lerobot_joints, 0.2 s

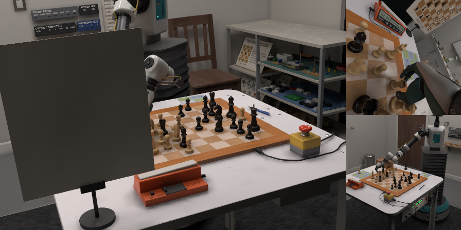R joints 20 45 70 4 -86 60, 386 -668 61, -24 -5 -97, 22 -98 0, 35, tips 15 22 125, 24 73 125, 6 70 125, -10 40 59, -22 40 53. Torso joints 306. Base. Camera 1220 -1781 591, -50 80 -33, 86 51 -7
{"j1.pos": 19.5, "j2.pos": 45.5, "j3.pos": 70.2, "j4.pos": 4.4, "j5.pos": -86.0, "j6.pos": 59.5, "grip.pos": 36, "thumb_x.pos": 14.9, "thumb_y.pos": 22.0, "thumb_z.pos": 124.6, "index_x.pos": 24.2, "index_y.pos": 72.6, "index_z.pos": 125.2, "middle_x.pos": 6.0, "middle_y.pos": 70.5, "middle_z.pos": 125.3, "ring_x.pos": -9.7, "ring_y.pos": 40.3, "ring_z.pos": 59.2, "little_x.pos": -21.6, "little_y.pos": 39.6, "little_z.pos": 53.2, "t1.pos": 306.3, "forward.pos": 0.0, "left.pos": 0.0, "turn_left.pos": 0.0}

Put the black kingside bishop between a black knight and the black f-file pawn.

{"j1.pos": 20.3, "j2.pos": 45.7, "j3.pos": 70.4, "j4.pos": 4.5, "j5.pos": -86.8, "j6.pos": 59.0, "grip.pos": 44, "thumb_x.pos": 14.9, "thumb_y.pos": 17.0, "thumb_z.pos": 124.6, "index_x.pos": 24.2, "index_y.pos": 76.6, "index_z.pos": 125.1, "middle_x.pos": 6.0, "middle_y.pos": 76.5, "middle_z.pos": 125.3, "ring_x.pos": -9.8, "ring_y.pos": 40.6, "ring_z.pos": 62.3, "little_x.pos": -21.6, "little_y.pos": 39.6, "little_z.pos": 59.2, "t1.pos": 306.3, "forward.pos": 0.0, "left.pos": -0.2, "turn_left.pos": 0.0}
